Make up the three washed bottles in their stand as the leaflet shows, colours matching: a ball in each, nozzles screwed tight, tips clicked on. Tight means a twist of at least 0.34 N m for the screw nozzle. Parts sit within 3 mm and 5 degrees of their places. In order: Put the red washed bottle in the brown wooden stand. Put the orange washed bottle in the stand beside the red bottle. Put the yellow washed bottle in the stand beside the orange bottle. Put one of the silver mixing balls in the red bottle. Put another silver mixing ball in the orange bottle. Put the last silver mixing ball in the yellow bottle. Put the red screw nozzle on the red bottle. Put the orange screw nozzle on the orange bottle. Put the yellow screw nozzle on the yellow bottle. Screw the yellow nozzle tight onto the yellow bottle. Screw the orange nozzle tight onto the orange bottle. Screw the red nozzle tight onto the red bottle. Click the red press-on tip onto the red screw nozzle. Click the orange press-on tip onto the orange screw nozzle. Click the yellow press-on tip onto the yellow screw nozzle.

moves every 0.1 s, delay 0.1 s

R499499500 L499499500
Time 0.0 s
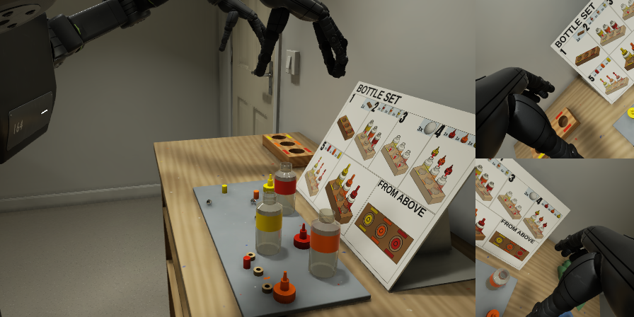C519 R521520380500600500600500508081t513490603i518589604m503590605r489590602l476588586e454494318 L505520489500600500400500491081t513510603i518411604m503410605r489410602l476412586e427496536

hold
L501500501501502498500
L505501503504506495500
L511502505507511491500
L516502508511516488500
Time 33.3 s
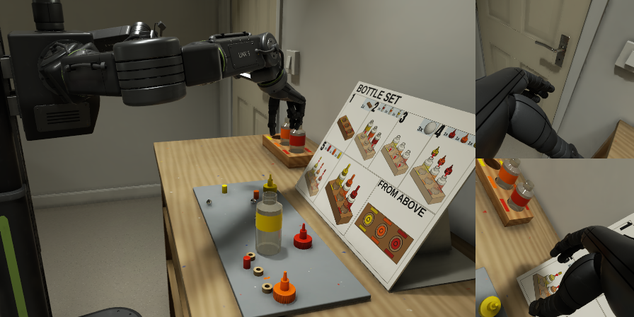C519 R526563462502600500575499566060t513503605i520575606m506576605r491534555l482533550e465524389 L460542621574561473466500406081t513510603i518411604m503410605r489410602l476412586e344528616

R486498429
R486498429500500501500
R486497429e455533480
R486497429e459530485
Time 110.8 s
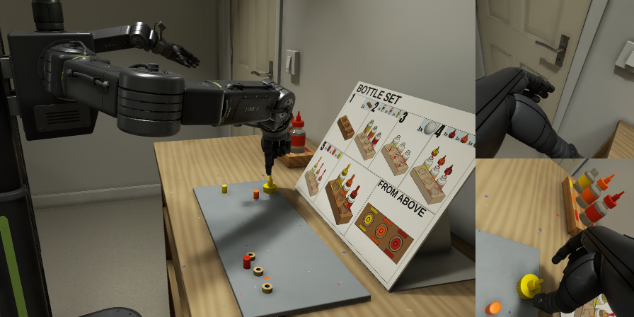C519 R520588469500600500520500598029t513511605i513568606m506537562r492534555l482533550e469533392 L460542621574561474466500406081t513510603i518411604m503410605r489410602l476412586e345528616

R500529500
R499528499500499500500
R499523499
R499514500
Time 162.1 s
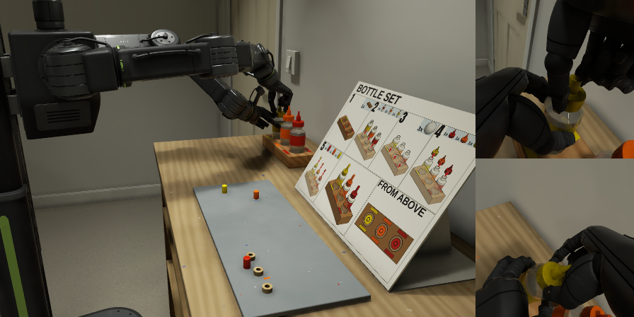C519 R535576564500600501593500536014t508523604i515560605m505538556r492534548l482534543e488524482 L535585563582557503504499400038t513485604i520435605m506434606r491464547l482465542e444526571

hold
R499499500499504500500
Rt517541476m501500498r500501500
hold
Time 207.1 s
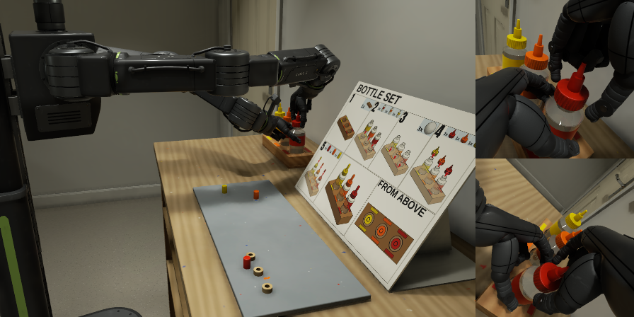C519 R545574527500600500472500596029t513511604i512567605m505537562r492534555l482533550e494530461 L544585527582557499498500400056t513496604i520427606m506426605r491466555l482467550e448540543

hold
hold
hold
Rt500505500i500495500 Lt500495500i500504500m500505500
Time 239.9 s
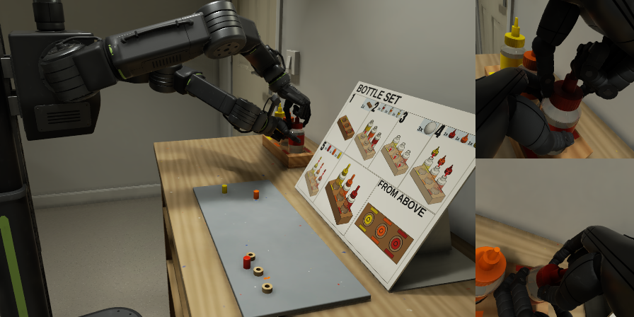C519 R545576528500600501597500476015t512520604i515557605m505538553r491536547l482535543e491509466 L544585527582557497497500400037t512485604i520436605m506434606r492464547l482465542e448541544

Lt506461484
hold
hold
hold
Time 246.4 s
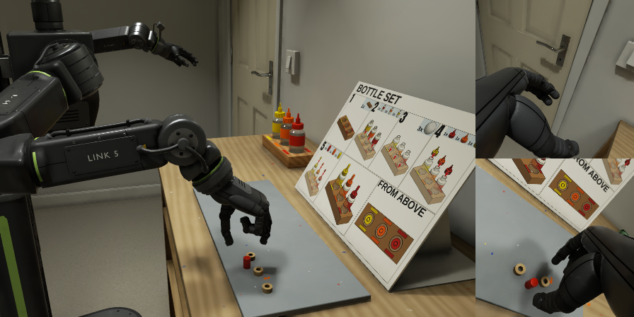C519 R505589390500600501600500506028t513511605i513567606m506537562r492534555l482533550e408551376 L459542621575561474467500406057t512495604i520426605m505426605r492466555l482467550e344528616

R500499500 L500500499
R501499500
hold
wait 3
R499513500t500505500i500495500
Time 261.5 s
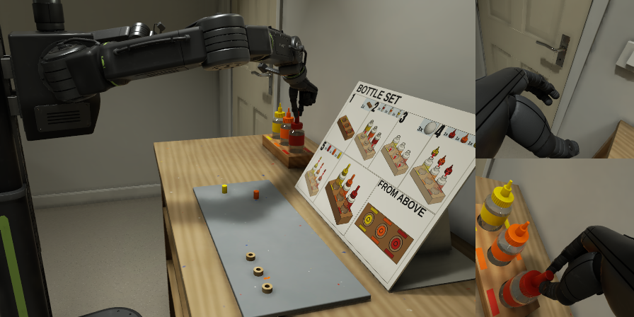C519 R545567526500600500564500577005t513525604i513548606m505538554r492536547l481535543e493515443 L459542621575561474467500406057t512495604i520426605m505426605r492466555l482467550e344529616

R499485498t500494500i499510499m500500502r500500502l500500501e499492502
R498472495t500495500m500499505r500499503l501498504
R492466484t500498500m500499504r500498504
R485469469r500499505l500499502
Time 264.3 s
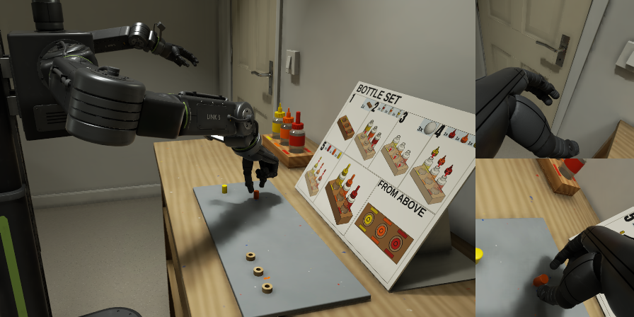C519 R512597459499600500566501575014t513521604i512558605m505536562r492534556l482533550e456532382 L459542621575561474467500406057t512495604i520426605m505426605r492466555l482467550e344528616

R499507499
hold
hold
hold
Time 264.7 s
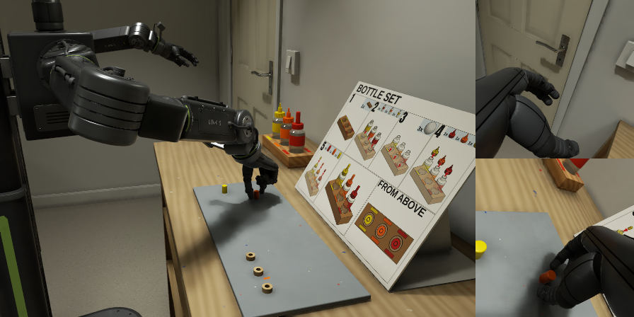C519 R512599459500600500566501575014t513521604i512558605m505536562r492534556l482533550e456533383 L459542621575561474467500406057t512495604i520426605m505426605r492466555l482467550e344528616

hold
hold
R499499500
R499499501
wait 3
Rt500503500i500498500
Rt500505500i500496500
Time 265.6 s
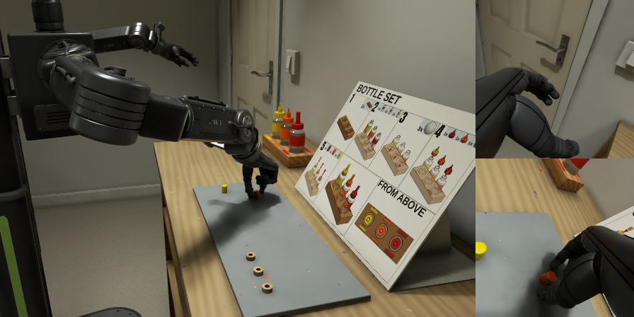C519 R512599459500600500566501575013t513521604i513558605m505536562r492534556l482533550e456532383 L459542621575561474467500406057t512495604i520426605m505426605r492466555l482467550e344528616

hold
Rt500504500i500496500
Rt500504500i501496500
Rt500504500i501496500
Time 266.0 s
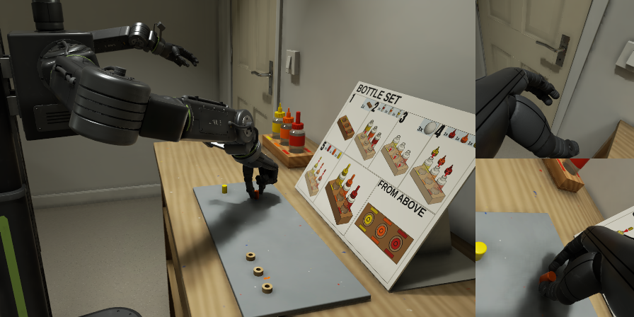C519 R512599459500600500566501575004t513527604i513553605m505536562r492534556l482533550e456532383 L459542621575561474467500406057t512495604i520426605m505426605r492466555l482467550e344528616

Rt500504500i501496500
Rt500504500i500496500
Rt500501500i500499500
Rt500505498i500495498m500500499r500500498l500500499
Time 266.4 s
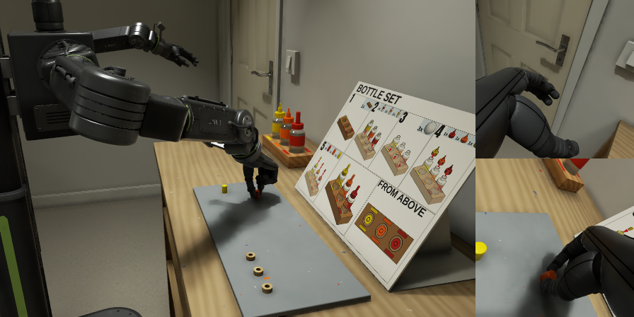C519 R512599459500600500566501575002t513529605i513551606m505536562r492534556l482533550e456532383 L459542621575561474467500406057t512495604i520426605m505426605r492466555l482467550e344528616

R500498501m500500497l500500498
R501490506t501507498i501494498r500500497
R504480515t500507498m500500497l501500498
R509473531m500500497r500500498l501500498
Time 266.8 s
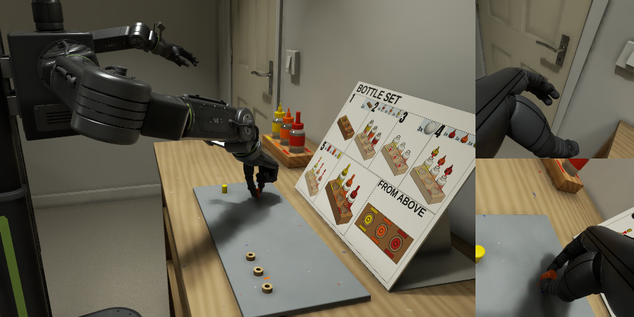C519 R512596461500600500566501575001t513530604i513550605m506536559r492534553l482533548e458532383 L459542620575561474467500406057t512495604i520426605m505426605r492466555l482467550e344528616

R514470546r500500498
R518470556
R519470561m500501499r500501498l500501498e548477544
R519469561e544476546
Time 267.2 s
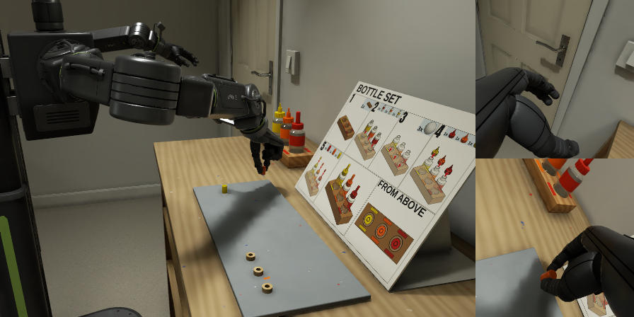C519 R518587477499600499566501575001t512530604i514550605m506537557r492534551l482533546e471526394 L459542621575561474467500406057t512495604i520426605m505426605r492466555l482467550e344528616

R518469561e540475550
R518469561e536477553
R518470561e532478556
R518469561
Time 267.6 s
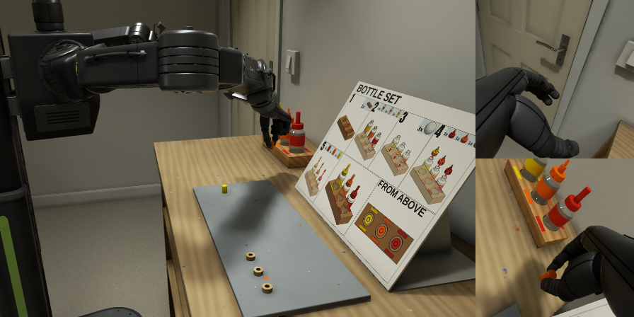C519 R524577498499600499566501575001t512530604i514550605m506537556r492535550l482534545e484518411 L459542621575561474467500406057t512495604i520426605m505426605r492466555l482467550e344528616

R518470561
R518469561
R519470561
R519469561
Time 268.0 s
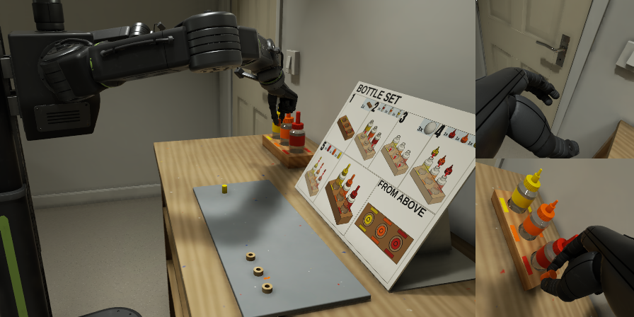C519 R531567518499600499566502575001t512530604i514550605m506537556r492535550l482534545e491513430 L459542621575561474467500406057t512495604i520426605m505426605r492466555l482467550e344529616

R519470560e507489564
R519473559
R517478556
R513494541
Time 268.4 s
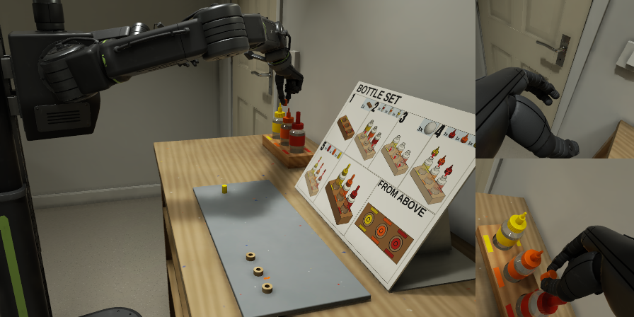C519 R538557541499600499566502575001t512530604i514550605m506537556r492535550l482534545e493510452 L459542621575561474467500406057t512495604i520426605m505426605r492466555l482467550e344529616

R508510524
R504515509
hold
Rt502506499m500500499
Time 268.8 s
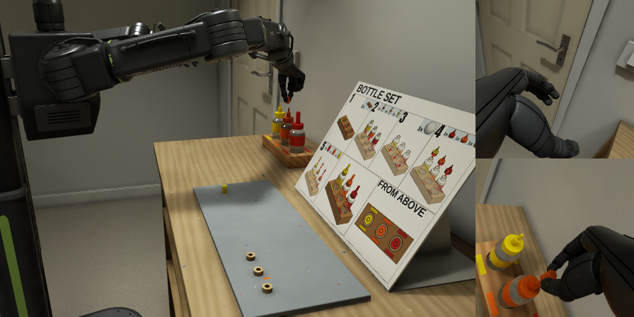C519 R539561545499600499566501575001t512530604i514550605m506537556r492535550l482534545e493513459 L459542621575561474467500406057t512495604i520426605m505426605r492466555l482467550e344529616

hold
hold
hold
hold
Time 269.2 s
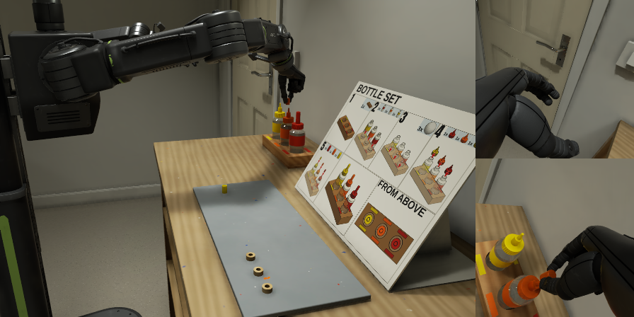C519 R539561545500600499566501575001t514530605i514550605m506537555r492535550l482534545e493513459 L459542621575561474467500406057t512495604i520426605m505426605r492466555l482467550e344529616

hold
R500499497
R500499497t499506498
hold
hold
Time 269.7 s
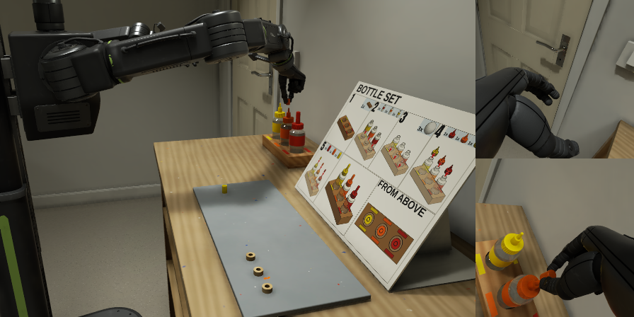C519 R539561545500600499566501575001t513530605i514550605m506537555r492535550l482534545e493513459 L459542621575561474467500406057t512495604i520426605m505426605r492466555l482467550e344529616

hold
R501501497
R502502497500500501500
R502503497
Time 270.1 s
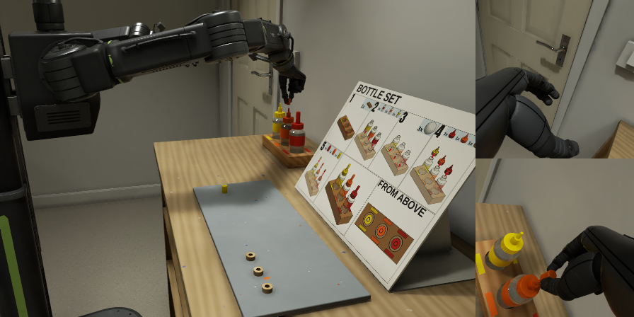C519 R540562544500600499566501575001t513530605i514550605m506537555r492535550l482534545e493513459 L459542621575561474467500406057t512495604i520426605m505426605r492466555l482467550e344529616

R501504498
R500505499
R499505499
R499509499
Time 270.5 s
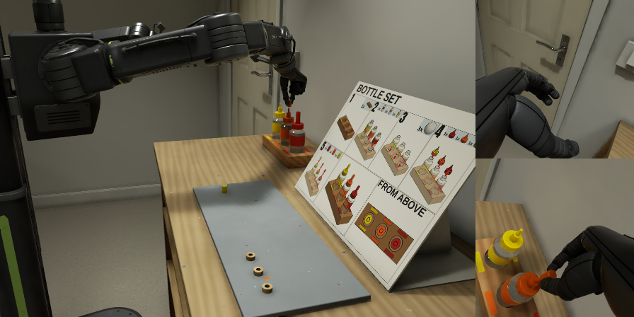C519 R540563544499600499566501575001t513530605i514550605m506537555r492535550l482534545e493514459 L459542621575561474467500406057t512495604i520426605m505426605r492466555l482467550e344529616

R499512498
R499510498
hold
hold
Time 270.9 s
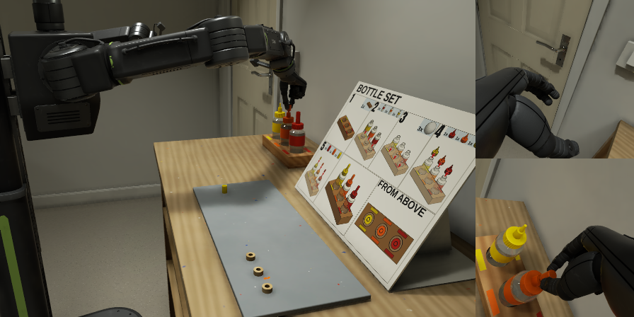C519 R540566544499600499566501575001t513530605i514550605m506537555r492535550l482534545e493516459 L459542621575561474467500406057t512495604i520426605m505426605r492466555l482467550e344529616

hold
hold
R500501499t501511496i501490497
Rt502517493i502484494r499500499
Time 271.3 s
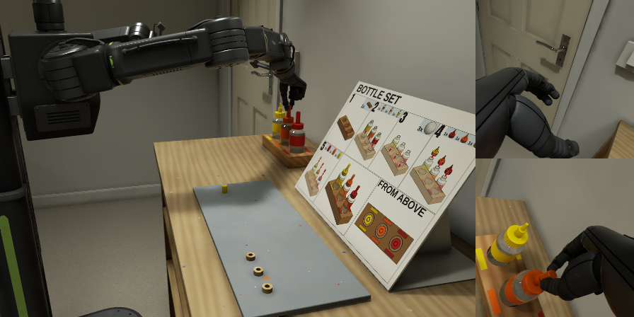C519 R540567544499600499566501575001t513531604i513550605m506537555r492535550l482534545e493516459 L459542621575561474467500406057t512495604i520426605m505426605r492466555l482467550e344529616

R500502499t502517493i503482493m500500499r499501498l500501499
R499503498m500500498
R499503498r500501498l500501498
R499503498
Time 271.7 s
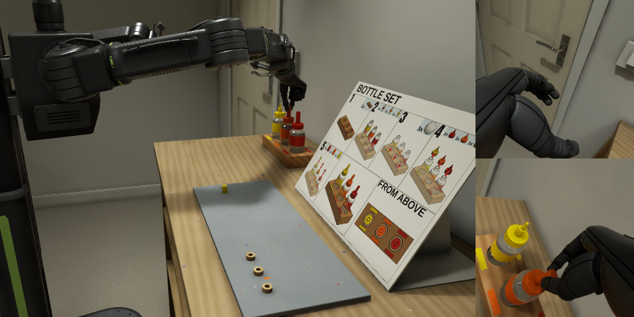C519 R540568544499600499566501575000t513531604i513550605m506538554r491536548l482535544e494516459 L459542621575561474467500406057t512495604i520426605m505426605r492466555l482467550e344529616

Rm500500499
hold
R500500498
R500498498
R500496498
R500496499
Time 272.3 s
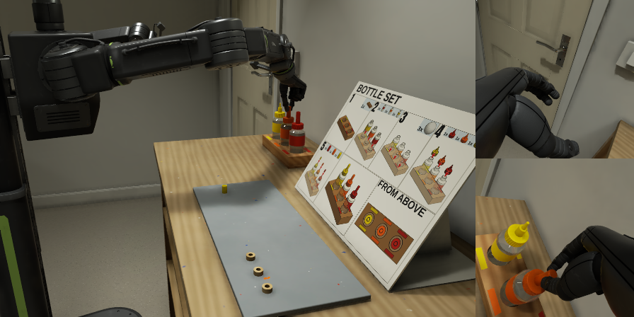C519 R540567544499600499566501575000t513531604i513550605m506537553r491536547l482535543e494516459 L459542621575561474467500406057t512495604i520426605m505426605r492466555l482467550e344529616

R499496499
R499497499e499497502
Re499497502
hold
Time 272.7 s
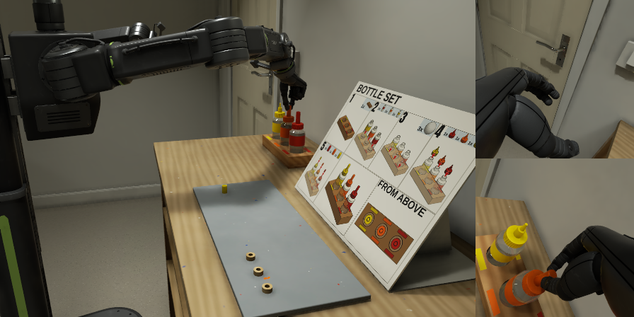C519 R540567544499600499566501575000t513531604i513550605m506537553r491536547l482535543e493515459 L459542621575561474467500406057t512495604i520426605m505426605r492466555l482467550e344529616

hold
hold
hold
hold
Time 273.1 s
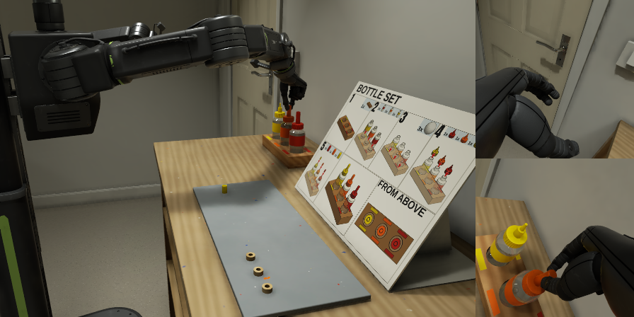C519 R540567544499600499566501575000t513531604i513550605m506537553r491536547l482535543e493515459 L459542621575561474467500406057t512495604i520426605m505426605r492466555l482467550e344529616

R499500498t500508497i501491497
R499501498t500501500i500499500
Rt500499500i500501500
R499501499500499500500t500499500i500502500
Rt500498500i500502500
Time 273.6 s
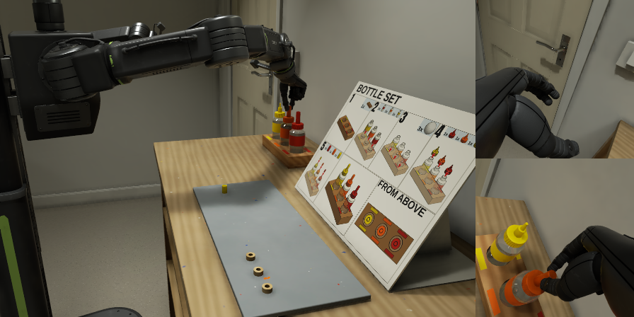C519 R540567544499600499566501575003t513529605i513551605m506537553r491536547l482535543e493515459 L459542621575561474467500406057t512495604i520426605m505426605r492466555l482467550e344529616

R499497499t500498500i500502500
R499485497t500493500i500506500m500500503r500500501l500498502
R496474493501499500500i500504500m500499503r500498505l501498503
R487476478501494500500t500495500m500500505r500499504l500498505
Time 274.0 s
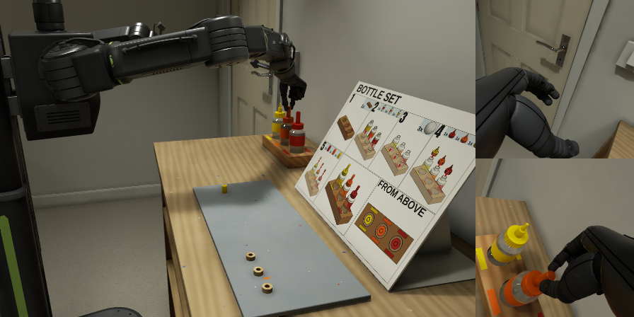C519 R540565544499600499565501576009t513525605i513556605m506537554r491536548l482534544e493514458 L459542621575561474467500406057t512495604i520426605m505426605r492466555l482467550e344529616

R476487461500489500500m500500505
R468502447500485500500m499500505r500500502l500500502e498498437
R465510441500483500500t500499500m500500502l501500501
R463515439500483500500m500500502r500500502l501500501
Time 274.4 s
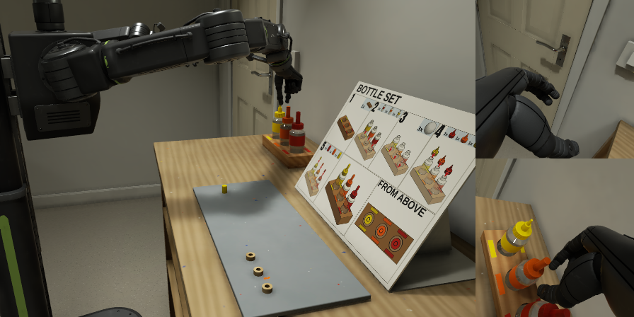C519 R533561532500600500556500583013t513522604i513557605m505537560r492535552l482533548e493513440 L459542621575561474467500406057t512495604i520426605m505426605r492466555l482467550e344529616

R462518439500483501500r500500502l500500501
R462518439500482501500l500500501
R462518439500482501500m500500501l500500501e477516438
R462518439499482501500r500499501
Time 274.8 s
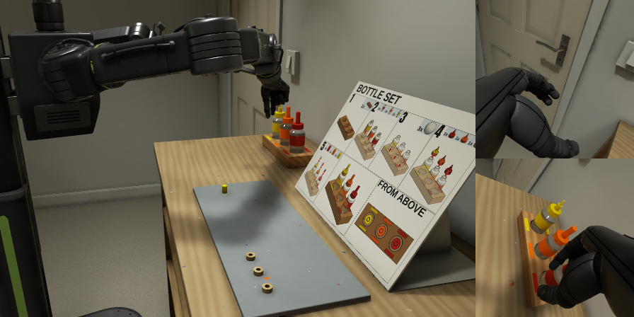C519 R521567513501600500539499592013t513521604i513557605m506537562r492534554l482533549e487518417 L459542621575561474467500406057t512495604i520426605m505426605r492466555l482467550e344529616

R462518439499482501500
R462519439499483501500
R462519440500483501500
R462518440500482501500
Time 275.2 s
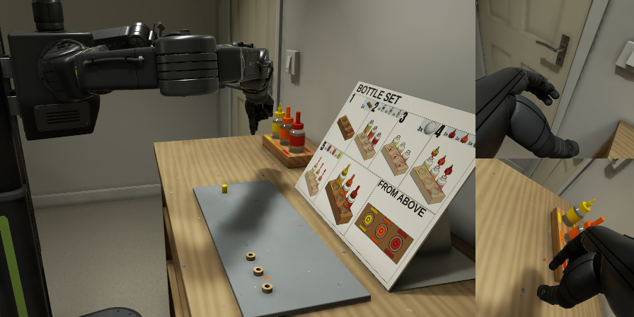C519 R509573493501600500520500598013t513521604i513557605m506537562r492534555l482533550e476524399 L459542621575561474467500406057t512495604i520426605m505426605r492466555l482467550e344528616

R462519440500482501500
R465521443499483501500
R468525450499485501500
R478529465
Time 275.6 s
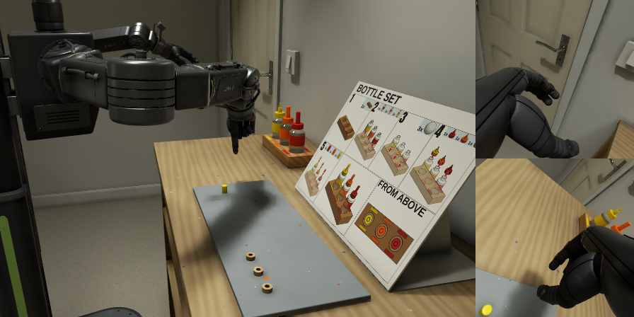C519 R498579474501600501501499600013t513521604i513557605m506537562r492534555l482533550e461530385 L459542620575561474467500406057t512495604i520426605m505426605r492466555l482467550e344528616

R487530480500494501500
R494523492
hold
hold
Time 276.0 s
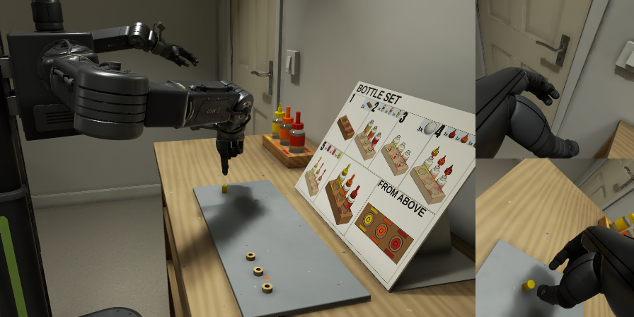C519 R493588467500600501493499600013t513521604i513557605m506537562r492534555l482533550e457531383 L459542621575561474467500406057t512495604i520426605m505426605r492466555l482467550e344528616

hold
hold
R499500499
R499507500
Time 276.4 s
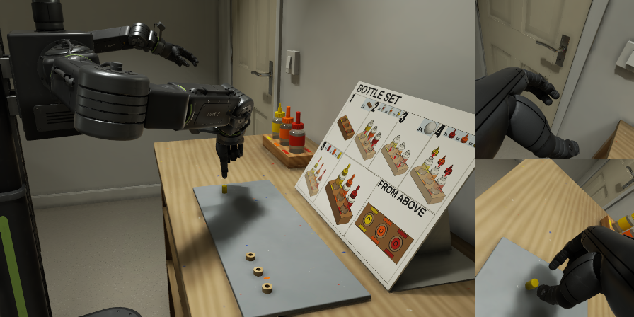C519 R493589467500600501493499600013t513521604i513557605m506537562r492534555l482533550e457531383 L459542621575561474467500406057t512495604i520426605m505426605r492466555l482467550e344528616

R500521501499501500500
R500529501
R500528500
R499520500
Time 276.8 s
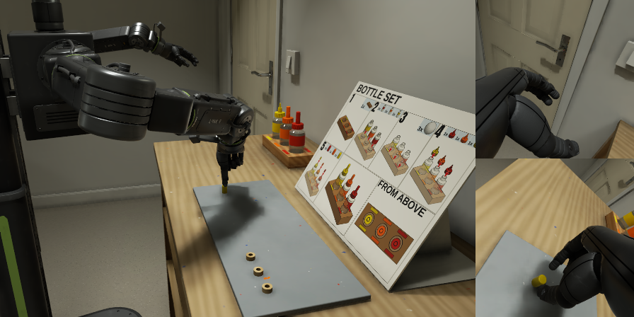C519 R493596467499600500494500600013t513521604i513557605m506537562r492534555l482533550e459532384 L459542621575561474467500406057t512495604i520426605m505426605r492466555l482467550e344528616

hold
hold
hold
hold
hold
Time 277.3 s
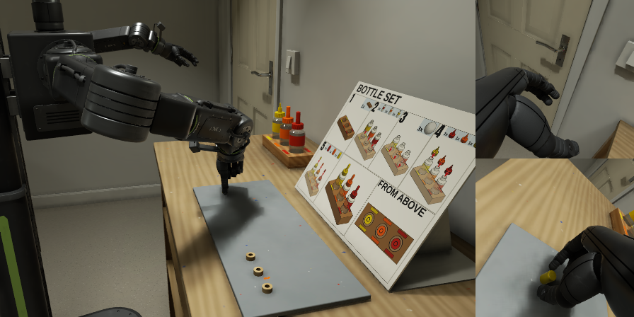C519 R493599467500600500494500600013t513521604i513557605m506537562r492534555l482533550e460532385 L459542621575561474467500406057t512495604i520426605m505426605r492466555l482467550e344528616

R499500500
R499500501
hold
hold
R499499500
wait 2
Rt500505500i500495500
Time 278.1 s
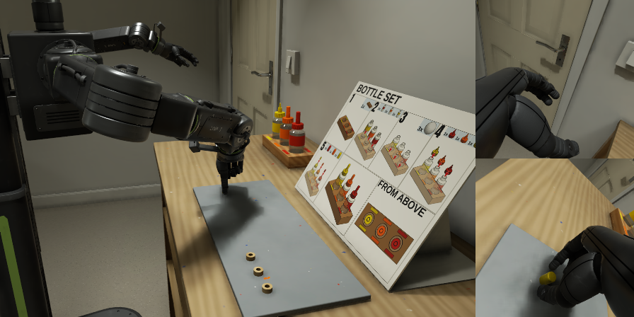C519 R493599468500600500494500600013t513521604i513557605m506537562r492534555l482533550e460532385 L459542621575561474467500406057t512495604i520426605m505426605r492466555l482467550e344528616

hold
Rt500505500i500495500
Rt500504500i500494500
Rt500504500i500495500
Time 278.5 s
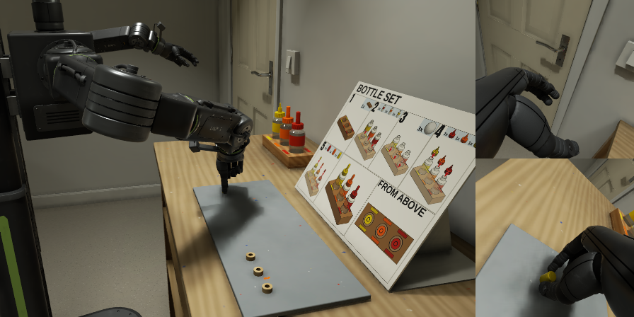C519 R493599468500600500494500600004t513527605i513550606m506537562r492534555l482533550e460532385 L459542621575561474467500406057t512495604i520426605m505426605r492466555l482467550e344528616

Rt500504500i501494500
Rt500502499i501496499
Rt500506498i501493497m500500498r500500498l500500499
R499492500m500500497l501500498
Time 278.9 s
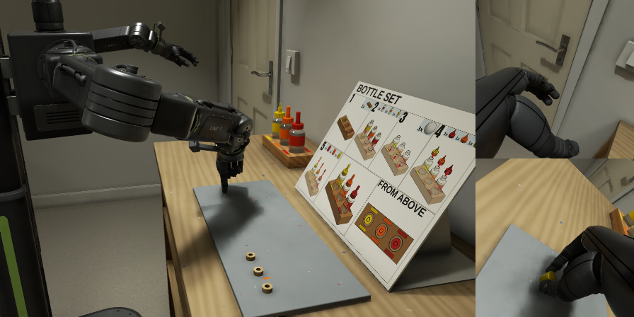C519 R493599468500600500494500600003t512527605i514548606m506537562r492534555l482533549e460532385 L459542621575561474467500406057t512495604i520426605m505426605r492466555l482467550e344528616

R500479502t501509498i501493498r500500497
R505469513500501499500m500500497l501500498
R512467530500503500500t502508498r500500498l500500498
R519470546500505500500m500500497r500501498e538488528 Le500500499
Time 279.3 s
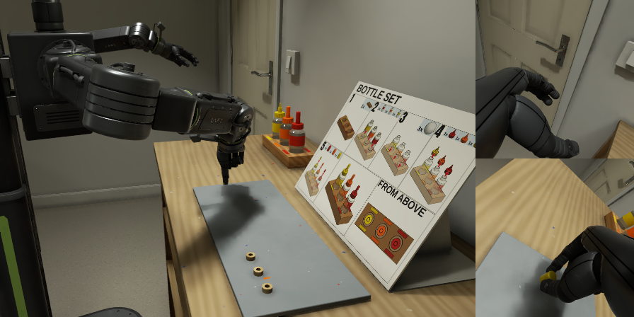C519 R495591471500600499495501600002t512529605i513548606m506537558r492533552l482533547e462531386 L459542620575561474467500406057t512495604i520426605m505426605r492466555l482467550e344528616

R524474556500507500500e546484539
R527477560500507499500
R526478561501508499500t501507498r500501499l500501499
R526479562501508499500
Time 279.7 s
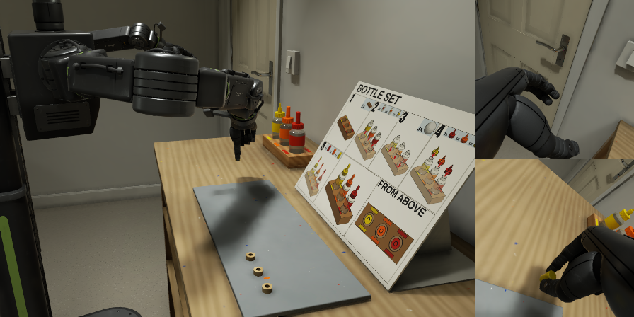C519 R503583490500600499503501600002t513528605i513548606m506537556r492535550l482533546e477526400 L459542621575561474467500406057t512495604i520426605m505426605r492466555l482467550e344528616

R526479562501508499500
R526479562501507499500e532485558
R526479562501507499500e527484559
R527479562501507499500e523484562
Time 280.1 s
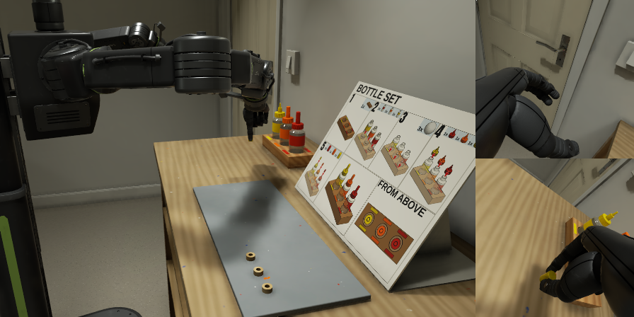C519 R512576511500600499511501599002t513528605i513548606m506537556r492535550l482534545e488521418 L459542621575561474467500406057t512495604i520426605m505426605r492466555l482467550e344528616

R527479562501508499500
R527479562501508499500
R526479562501508499500
R526479562501508499500
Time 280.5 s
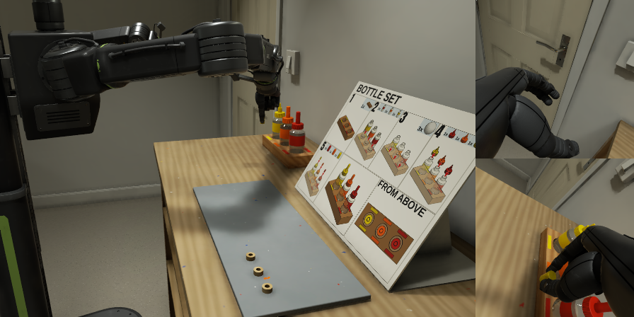C519 R523569534500600499521501598002t513528605i513548606m506537556r492535550l482534545e494517439 L459542621575561474467500406057t512495604i520426605m505426605r492466555l482467550e344528616

R527480562501508499500
R527480561501507499500e495498573
R526480560501507499500
R523485552501507499500
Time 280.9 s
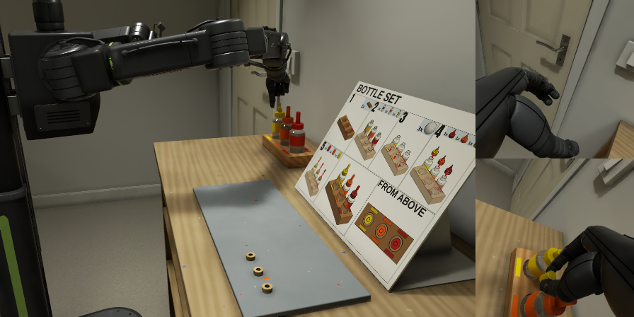C519 R531563553499600499528501596002t513528605i513548606m506537556r492535550l482534545e493516463 L459542621575561474467500406057t512495604i520426605m505426605r492466555l482467550e344528616

R517492540
R511499525501504499500
hold
hold
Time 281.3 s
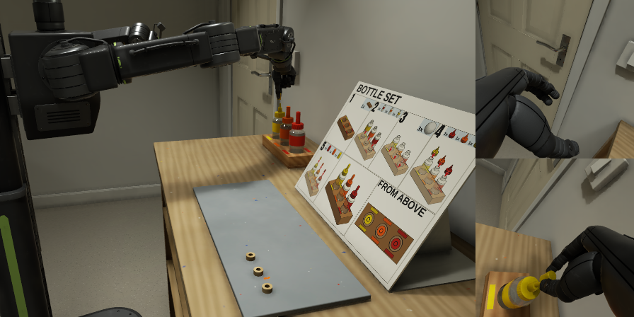C519 R535561564499600500532501595002t513528605i513548606m506537556r492535550l482534545e489519479 L459542621575561474467500406057t512495604i520426605m505426605r492466555l482467550e344528616

hold
R500500499500500499500
hold
hold
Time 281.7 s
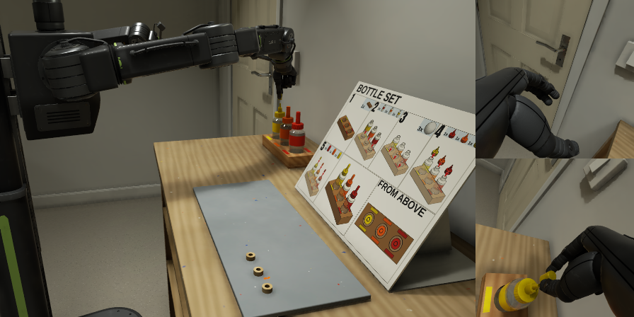C519 R536561564500600500533500595002t513528605i513548606m506537556r492535550l482534545e488519480 L459542621575561474467500406057t512495604i520426605m505426605r492466555l482467550e344528616

hold
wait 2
R499499497
R499499496
hold
